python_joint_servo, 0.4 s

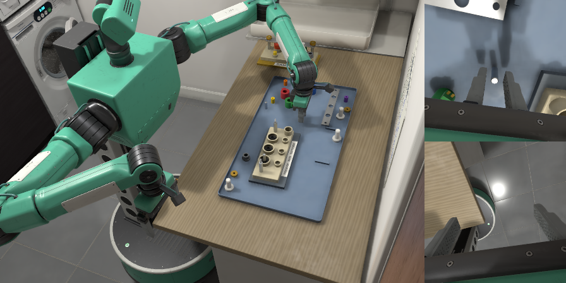R joints 140 71 -120 120 -68 98 -134, 440 -372 246, 0 0 -100, 0 -100 0, 110. L joints 99 58 -108 107 -89 79 -125, 557 326 35, 0 0 -100, 14 -99 0, 25. Torso joints 578. Base. Camera 956 -796 1161, -42 56 -72, 86 49 -12
right.servo_j([2.446, 1.242, -2.090, 2.094, -1.187, 1.717, -2.333])
right.gripper.move(0.110)
left.servo_j([1.722, 1.019, -1.879, 1.863, -1.547, 1.375, -2.174])
left.gripper.move(0.025)
torso.move(0.578)
base.move(0.000, 0.000, 0.000)

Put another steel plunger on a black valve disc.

left.servo_j([1.722, 1.018, -1.879, 1.860, -1.546, 1.377, -2.177])
left.gripper.move(0.000)
